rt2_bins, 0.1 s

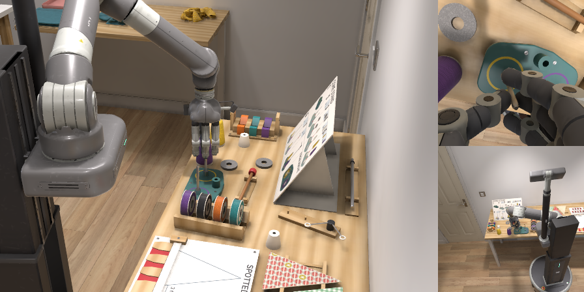R 366 357 112, 1 -15 -99, 9 -98 15, 2, tips 0 -11 176, 30 -2 175, 0 14 179, -30 2 175. Base. Camera 417 -1145 1010, 0 86 -51, 100 1 1

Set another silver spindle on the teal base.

0 128 128 128 128 128 85 255 128 128 128 128 128 128 128 128 128 128 128 128 128 128 128
